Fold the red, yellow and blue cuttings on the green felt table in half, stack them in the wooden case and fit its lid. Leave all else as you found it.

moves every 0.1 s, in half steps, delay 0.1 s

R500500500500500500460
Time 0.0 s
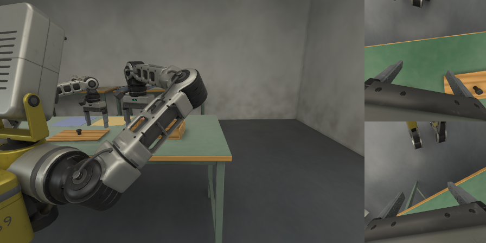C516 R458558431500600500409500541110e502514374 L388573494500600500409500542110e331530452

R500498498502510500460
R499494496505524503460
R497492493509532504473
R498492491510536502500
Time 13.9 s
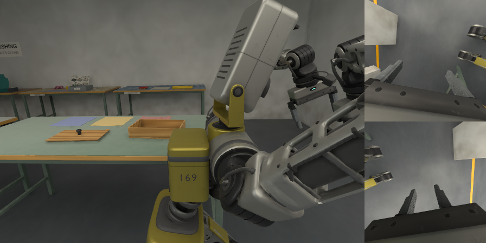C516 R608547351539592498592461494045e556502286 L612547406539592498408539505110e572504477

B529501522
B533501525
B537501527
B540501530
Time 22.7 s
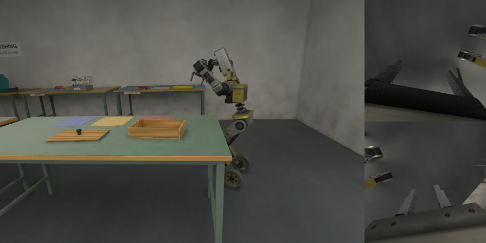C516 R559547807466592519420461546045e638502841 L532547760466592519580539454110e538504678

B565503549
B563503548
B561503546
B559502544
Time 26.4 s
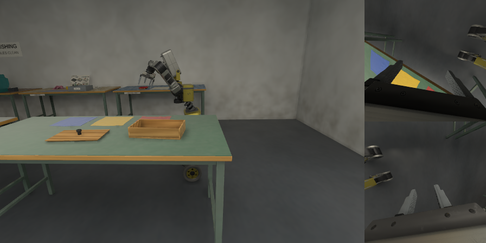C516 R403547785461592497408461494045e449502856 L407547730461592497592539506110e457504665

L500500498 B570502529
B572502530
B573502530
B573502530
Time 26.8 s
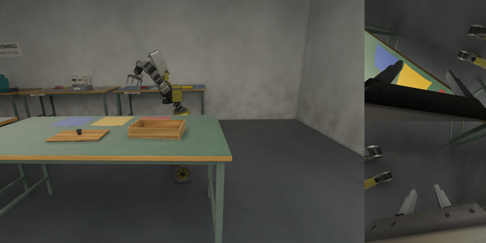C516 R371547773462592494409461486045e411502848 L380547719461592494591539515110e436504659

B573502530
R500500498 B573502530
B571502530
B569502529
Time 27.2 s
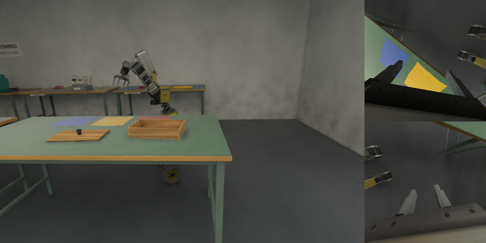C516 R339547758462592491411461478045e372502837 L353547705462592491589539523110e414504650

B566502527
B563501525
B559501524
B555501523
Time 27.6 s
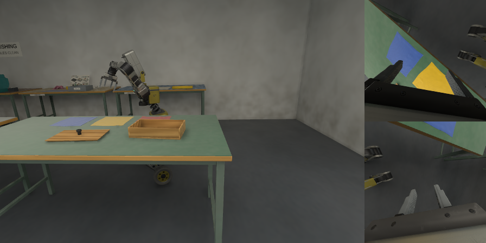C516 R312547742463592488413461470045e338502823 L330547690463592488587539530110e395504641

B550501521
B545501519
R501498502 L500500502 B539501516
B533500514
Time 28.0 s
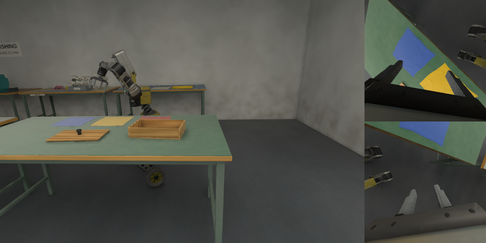C516 R293547729464592485415461465045e313502810 L314547678464592485585539535110e381504632

B527500511
B521500508
R500500500 B514500505
B507500503
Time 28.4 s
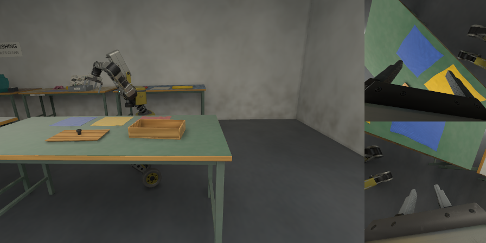C516 R283547722465592484416461463045e299502803 L305547672464592484584539538110e373504628

B502500503
B499500508
B498500517
B498500525
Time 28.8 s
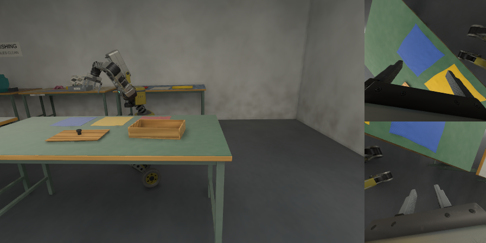C516 R283547720465592483417461460045e296502800 L307547670465592483583539540110e375504627

L502500499 B499500533
B498500541
R500500498 B497500548
B496500555
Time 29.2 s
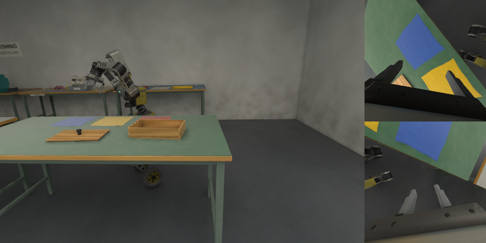C516 R285547711467592480421461452045e291502794 L314547664467592480579539548110e385504627

B496500561
B496499566
L500500498 B496499571
R500500500 B495500575
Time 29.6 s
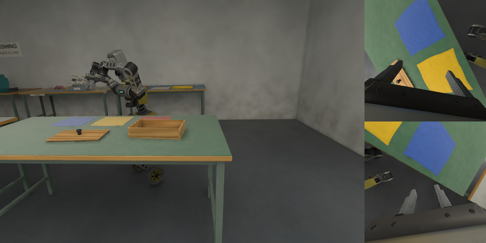C516 R293547695471592474431461439045e283502778 L330547654471592474568539562110e405504631

B495500579
B495500581
R500500500 B495499583
B494499583
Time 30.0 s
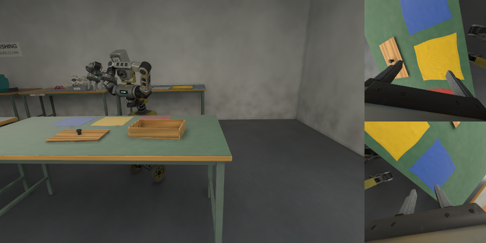C516 R306547677478592468448461424045e277502757 L352547646478592468552539576110e430504642

B494500583
B495500582
B495500581
B495499578
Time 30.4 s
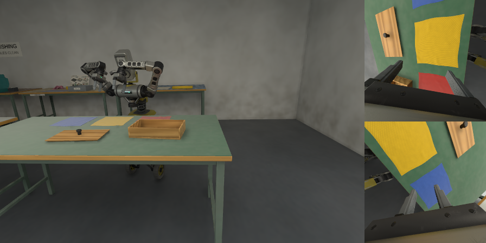C516 R324547663486592464468461413045e276502733 L376547644486592463531539587110e452504659

B495499575
B496500571
B496500566
L500500500 B496500559
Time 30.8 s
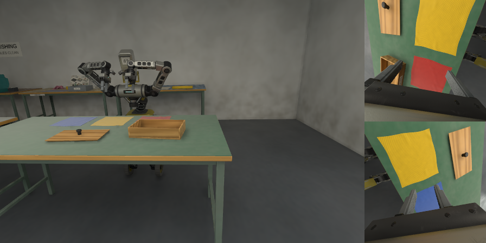C516 R344547654496592461490461408045e282502707 L399547648496592461509539592110e472504684

B496500553
B497500547
B498500540
R498500500 B498500532
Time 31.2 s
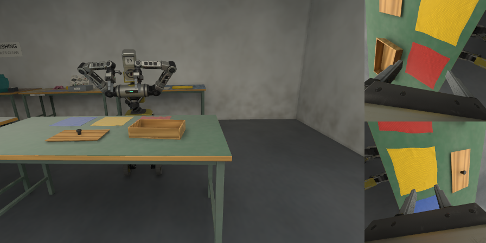C516 R356547651501592461502461408045e287502697 L411547653501592461497539592110e478504696

L498500500 B498500523
R498500501 B499500515
L498500500 B500500507
hold
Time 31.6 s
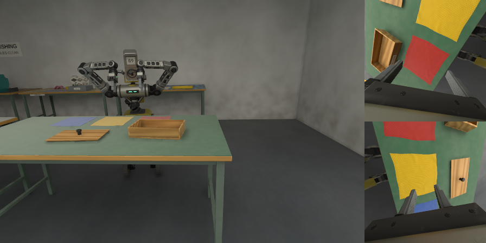C516 R362547650503592461508461408045e290502690 L416547655503592461491539592110e481504705

hold
hold
hold
R533512489508504500500 L531512481508504500460
R564524480515508499500 L564524464515508499460
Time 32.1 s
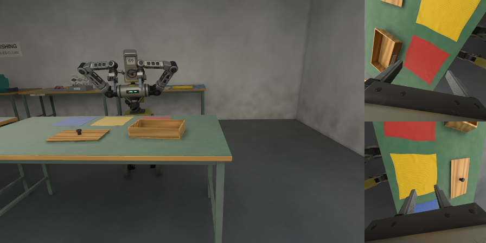C516 R364548650503593463507463407045e293501689 L418548654503593463493537593093e482506704

R582530474518510500500 L583530454518510500460
R578528475518510500500 L578528455516510500475
R576528475517510498500e586502459 L576528456517510498500
R578530475517510498500e585508462 L578528455519510498500
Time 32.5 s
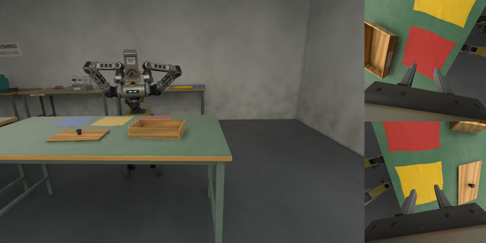C516 R379553645501597475501475403045e307500681 L433553645501597474499526597045e489514702

R579528478517510498500e587516463 L578526457518510500500
R577528477516510500500 L576526456516510500500
R578528475516510500500 L578528457517510498500e504520484
R578526475517510498500 L576528456517512498500e496516481
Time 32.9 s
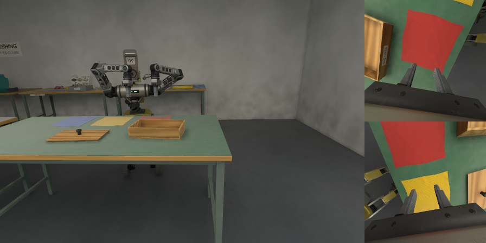C516 R396559640499599487493487401045e326504673 L450559636500599487506513599045e492521700

R578526475517510498500 L576526456517512498500e492516473
R573526478517508498500 L571524459517510498500e488516473
R546516486511506498500 L545516474
R515506495 L514506491
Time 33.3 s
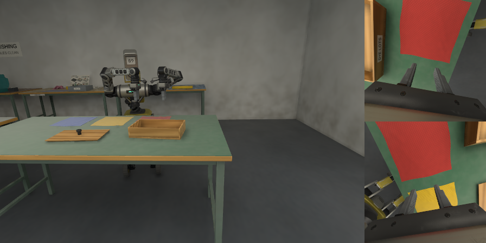C516 R411565635500600500486500401045e345513667 L466565627500600500514500599045e491524694

R498498500498500500500
R498498500
R500506498 L500508500
R498544500498498500500 L501546502500498500500
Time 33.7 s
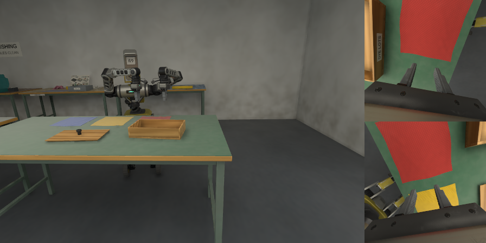C516 R412565635500600500486500401045e348514667 L466565627500600500514500599045e490525693

R496588499498496500500 L501588506500496500500
R495610497500496500500 L500610508500496500500
R494610499500494500500 L500610508500494502500
R496602499e498532481 L500602508e516532502
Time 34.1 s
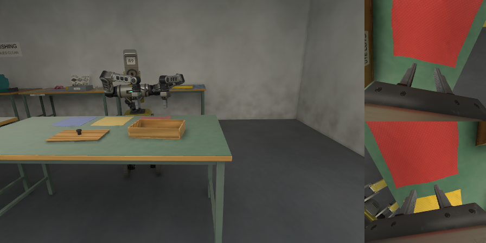C516 R411583634500600500489500401045e345519663 L466583628500600500512500599045e494531694

R498590500498496500500 L501590506500496500500
R498572500 L499572504
R498556500 L500556500
R500540500 L500540500
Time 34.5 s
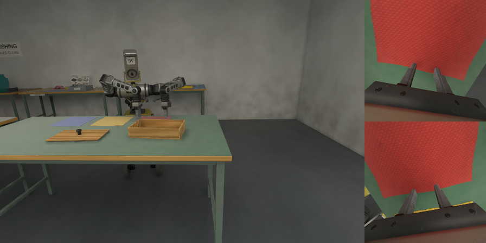C516 R411601634500600499491499400045e345526660 L466601629500600500509500600045e497537694

R500530500 L502530500
R500516502 L500516502
R500508500
hold
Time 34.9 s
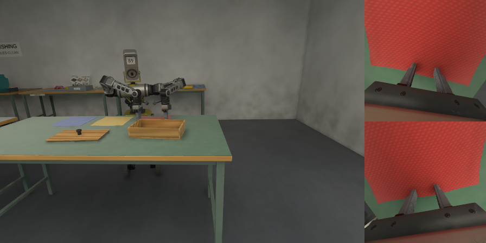C516 R411606634500600499491499400045e346529658 L466606629500600499509500600045e497540694

hold
R500508500500500500490 L500508498502500500490
R499508498500500500490 L500508498501500502490
R499508494500500500490 L500508498500500502490
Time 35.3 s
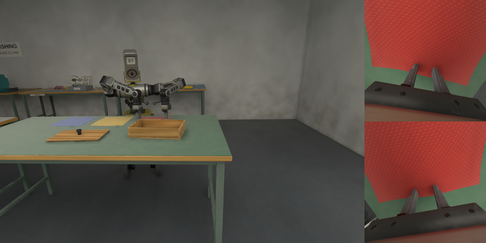C516 R411606635500600500491500400036e346529658 L466606629500600500509500600036e497540693

R498508491500500502490 L501508496500500500490
R498508491498500501490 L501508494500500500490
R499508494498500500490 L499508494500500500490
R499508494500500500490 L501508496500500500491
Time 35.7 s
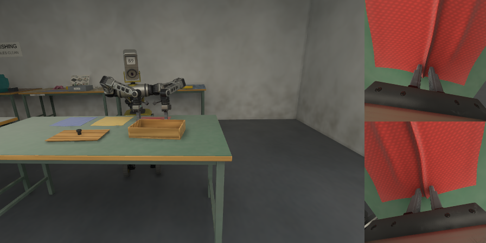C516 R411606634500600499491499400018e346529658 L466606629500600500509500600017e497540693

R499508494500500500491 L501508496500500500491
R499508496500500502494
R499508498500500502495
hold
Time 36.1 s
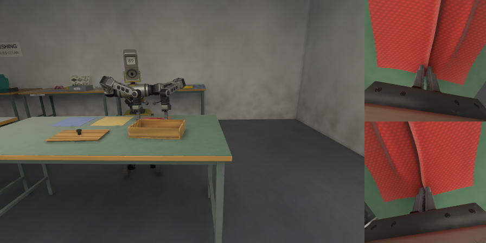C516 R411606634500600500491500400003e346529658 L466606628500600500509500600008e497540693

R497502493498500500500 L501502496
R496468481494500501500 L500470484496500501500
R494430464487502501500 L497432469487500503495
R493412449479502501500 L495412452477502503493e491468502
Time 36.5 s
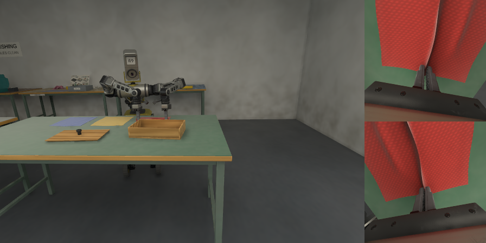C516 R410599630500600495491495401003e345526659 L466599625499600495509505599003e496538693

R492416437470500503500 L494416437470502503500
R494422431468500505500 L494422429469500503500
R494426429468500505500 L495426427469500503500
R494436431467500502500 L492434430467500502500
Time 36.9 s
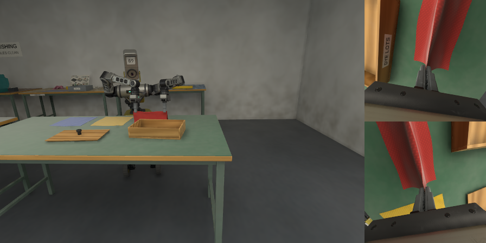C516 R409584618498597476491476403003e346520663 L465584613497597476509524597003e494534693

R494452439467500502500e510478519 L494452439467500502500
R498492467479500501500e507488512 L498494467479500503500
R500536500 L502536500
R504564536506500501500 L504564536504500499500e524516522
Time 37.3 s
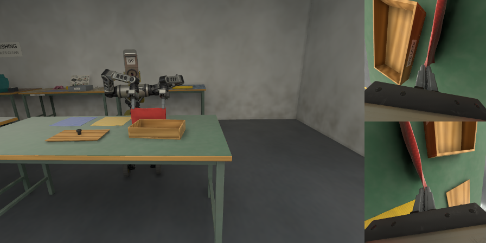C516 R408578608496591459491459409003e348516666 L464578603495591459509541591003e493533692

R506572561513500499500 L506572561513500497500e526514529
R507572574513500499500 L507572574515500499500
R505570575513500499500 L507570576513500499500
R507558567511500498500 L507560567510500500500
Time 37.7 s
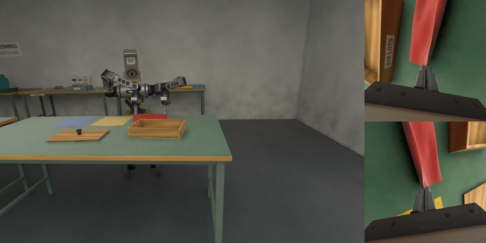C516 R409593621497594466491466407003e348517665 L465593616496594466509534594003e499537698

R506546555508500500500 L506548555508500500500
R504536542 L504538542
R503528531 L503526531
R502514517 L500512516
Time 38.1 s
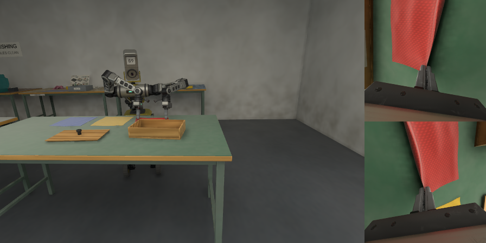C516 R410602632497595470491470405003e349518665 L466602627497595470509530595003e504541705

L499504506502500500500
L500502500
hold
hold
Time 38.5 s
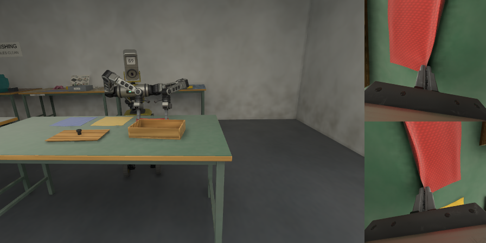C516 R410603633497595470491470405003e350518665 L466604628497596471509529595003e505542706

R498500500500500498532 L500500500500500500533
hold
R500500500500500500500
hold
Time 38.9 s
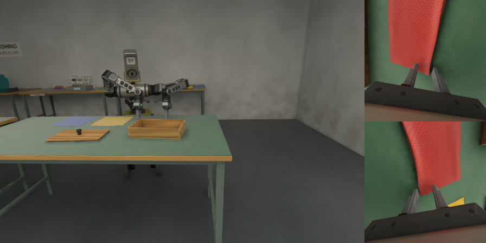C516 R410603633497595470491470405035e349518665 L466604628497596471509529595036e505542706

R501496504 L501494504
R502468525 L503466523499498498500
R504436544502500499500 L503436540500498498500
R504416536509500498500 L502414533506500499500e501472521
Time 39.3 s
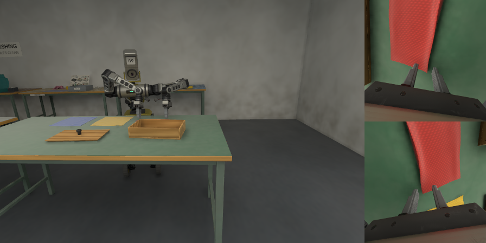C516 R411599636497595470491470405035e349516666 L467599631498596471509530595036e505542708

R499412512516498500500 L496410516516498500500
R482420481518492500500 L480420499519492498500
R464432463518486500500 L461432491519486498500
R449446447516478500500 L444444487516478500500
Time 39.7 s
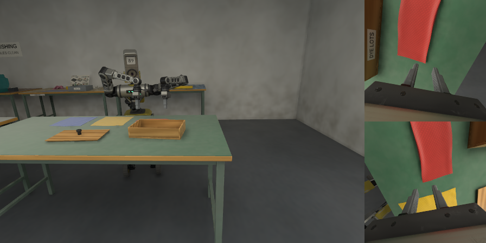C516 R408581637499598481495481402035e342512667 L464581634499598480505520598036e503535708

R442452439516474502500 L433452486516474502500
R437456436516474502500 L429456487516474502500
R437456436514474501500 L429456487514474501500e437456452
R435458435514472501500 L429456489514472501500
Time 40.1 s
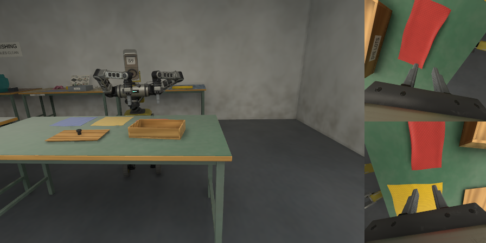C516 R396570624501600493513493401035e333515663 L450570631501600492487508599036e493525696

R440460441512474503500 L432460490512474501500
R464476463508484502500 L459476492508484502500
R488492489 L486492497
hold
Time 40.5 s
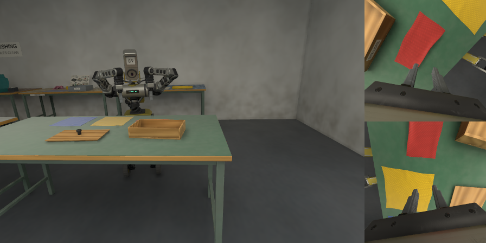C516 R386564614501600501527501404035e332519661 L439564629501600500471500596036e481519688

hold
B500500499
B498500492
B493500478
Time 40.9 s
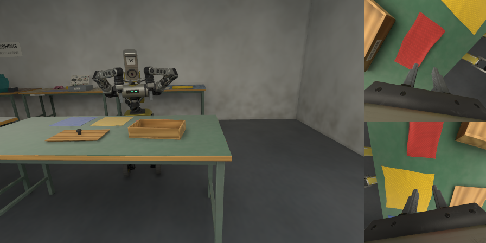C516 R385564614500600501527500404035e331519661 L438564629500600500472500596036e480519687

R498500500 B488500462
L496498501 B484501449
R496500499 B481501439
B479501432
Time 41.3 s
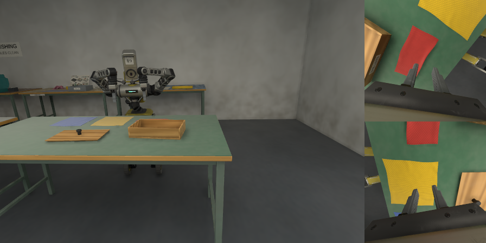C516 R370564620500600500515500401035e323519671 L424564628500600500484500599036e474519682

B478501429
B478502429
B479502434
B482501442
